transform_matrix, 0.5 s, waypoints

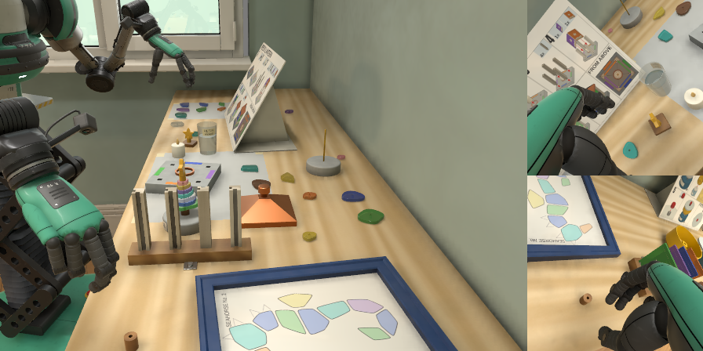R 582 -575 913, -1 1 -100, 91 -41 -1, 28, tips 15 26 124, 24 68 125, 7 69 125, -10 40 66, -22 39 60. L 378 267 990, -5 0 -100, -100 0 5, 96, tips 15 12 123, 21 -106 124, 4 -106 125, -13 -107 122, -28 -104 102. Base. Camera 895 -1023 1268, -16 90 -40, 98 18 0
right matrix: 0.412 0.911 -0.008 0.582 0.911 -0.412 0.005 -0.575 0.001 -0.010 -1.000 0.913; gripper: 0.028; thumb: 0.015 0.026 0.124; index: 0.024 0.068 0.125; middle: 0.007 0.069 0.125; ring: -0.010 0.040 0.066; little: -0.022 0.039 0.060
left matrix: -0.001 -0.999 -0.049 0.378 -1.000 0.001 0.003 0.267 -0.003 0.049 -0.999 0.990; gripper: 0.096; thumb: 0.015 0.012 0.123; index: 0.021 -0.106 0.124; middle: 0.004 -0.106 0.125; ring: -0.013 -0.107 0.122; little: -0.028 -0.104 0.102
base: 0.000 0.000 0.000

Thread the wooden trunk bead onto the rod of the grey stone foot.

right matrix: 0.412 0.911 -0.008 0.581 0.911 -0.412 0.004 -0.574 0.000 -0.009 -1.000 0.914; gripper: 0.027; index: 0.024 0.067 0.125; middle: 0.007 0.068 0.125; little: -0.021 0.039 0.060
left matrix: -0.001 -0.999 -0.049 0.377 -1.000 0.001 0.002 0.268 -0.002 0.049 -0.999 0.990
base: 0.039 -0.016 0.004
